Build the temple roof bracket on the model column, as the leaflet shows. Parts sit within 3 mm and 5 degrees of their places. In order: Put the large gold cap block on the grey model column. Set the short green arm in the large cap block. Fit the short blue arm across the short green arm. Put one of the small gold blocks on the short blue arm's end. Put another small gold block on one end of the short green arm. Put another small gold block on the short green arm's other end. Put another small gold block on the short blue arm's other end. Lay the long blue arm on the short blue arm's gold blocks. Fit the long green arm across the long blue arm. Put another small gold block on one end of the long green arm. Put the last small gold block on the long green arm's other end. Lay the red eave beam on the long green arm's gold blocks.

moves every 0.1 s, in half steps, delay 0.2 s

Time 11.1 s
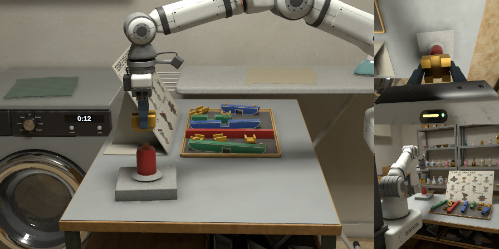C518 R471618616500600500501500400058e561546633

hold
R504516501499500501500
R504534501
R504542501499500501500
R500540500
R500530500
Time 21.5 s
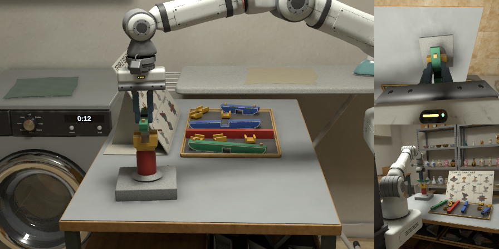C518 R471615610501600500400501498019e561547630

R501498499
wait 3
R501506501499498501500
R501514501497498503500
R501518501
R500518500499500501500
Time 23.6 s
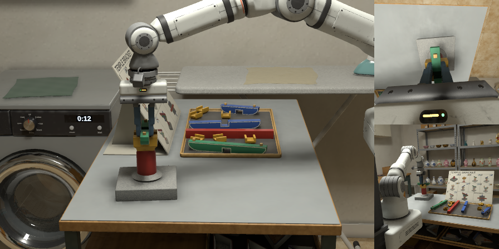C518 R471624610499600498400499498021e561547631

hold
hold
R501474501
R503452505
R516448533500494500500
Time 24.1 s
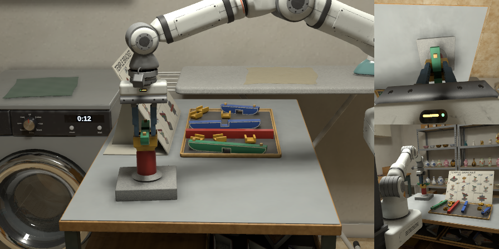C518 R471623610499600498400499497029e561547631

R529462564500486500500
R540478587500480500500
R546494592500478500500
R548502597501478499500
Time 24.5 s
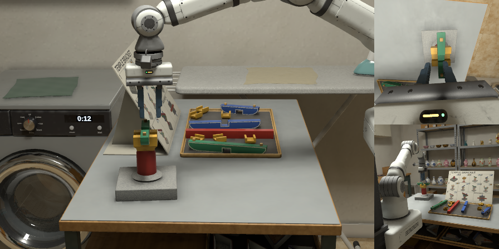C518 R475614619499600498400499491029e565538635

R546506598501480499505
R546508598500480500500
R548510597500478500500
R546512595501478499500
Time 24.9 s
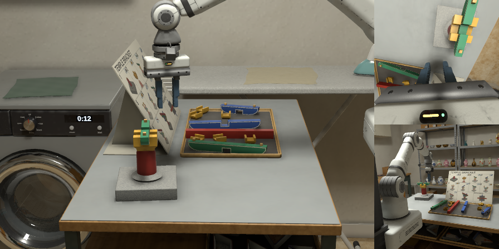C518 R486615640499600498403499475029e573526645

R546512595501478499500
R546514595500480500500
R548514597500480500500
R546514595503478500500
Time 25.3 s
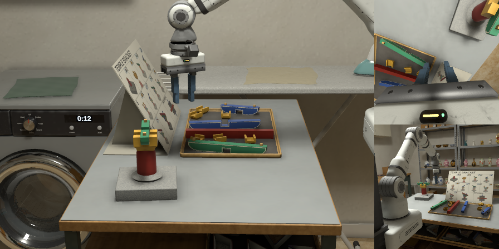C518 R496617661500600498409499459034e579519654

R543516595503478500500
R546518595501480499500
R546518595500480500500
R546518595500478500500
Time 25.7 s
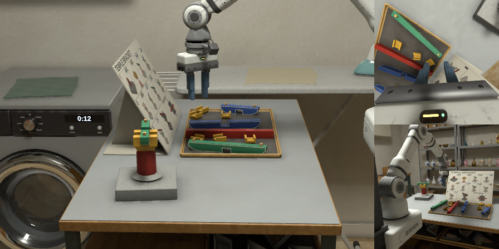C518 R506621682500600499417499445034e584515663

R546518595501478499500
R545520594501478499500
R545520594501480501500
R546520595501480501500
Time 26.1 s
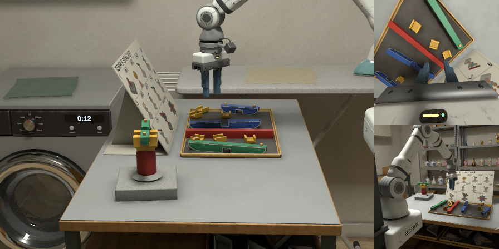C518 R517625702500600499427499432034e588514673

R546522595501480499500
R545524594501478499500
R543524595500478500500
R545524594501480501500
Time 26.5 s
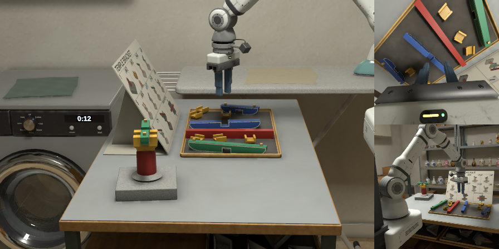C518 R527630723500600499438500422034e591516683

R545524594501480501500
R543526593501478499500
R543528593501480499500
R542530586501482501500
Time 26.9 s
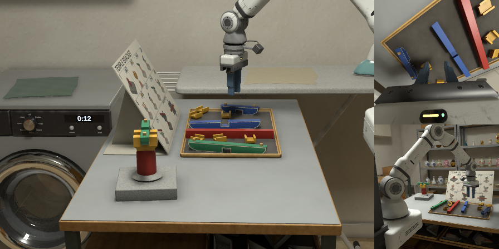C518 R537635743500600499451499413034e593519695

R538530577501482501500
R530528565500486500500
R523528550501490499500
R516528530503494500500
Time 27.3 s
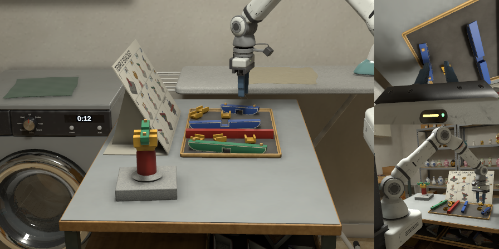C518 R546642761500600499464499407034e596526706

R508526515501496501500
R503516505500498500500
hold
hold
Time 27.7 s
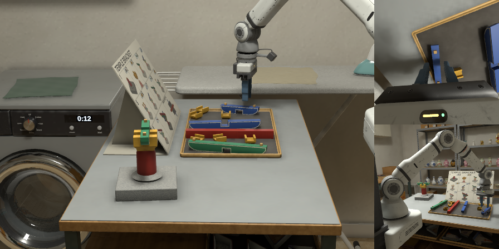C518 R549648767500600500468500405034e596530711

hold
R501514499
R501528499
R501532499
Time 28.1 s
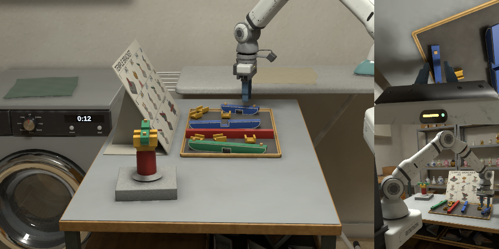C518 R549648767500600500468500405034e596531712

R501528499
R500520500
R500512500500500500480
hold
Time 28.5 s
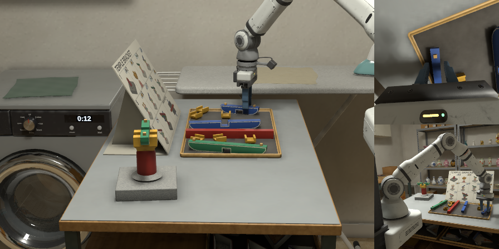C518 R549655767500600500468500405034e594534713

R501502501
R501502501
hold
hold
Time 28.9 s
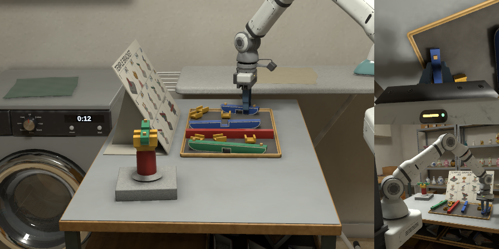C518 R549656767500600500468500405020e594535714

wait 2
R498478496
R497454489
R486440468
R474440445500496500500
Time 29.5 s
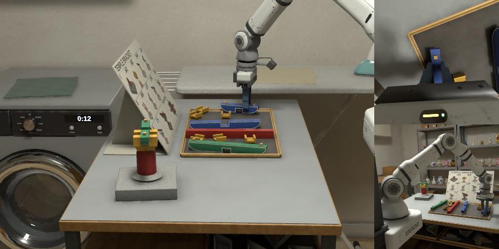C518 R548653766500600500468500405019e594534713

R466444427500494500500
R463448418500494500500
R461454414500494500500
R460460413499494501500
